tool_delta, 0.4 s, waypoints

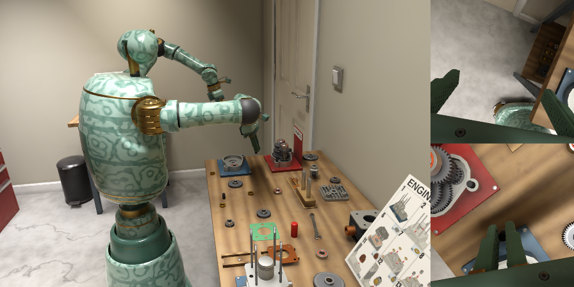R 150 577 1371, 26 96 -9, -32 0 -95, 10. L 8 492 1694, 26 96 6, 23 0 -97, 110. Base. Camera 691, -2 37 93, 100 6 0

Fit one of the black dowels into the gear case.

R426434505497500511490 L500499500498500500500 B500500500
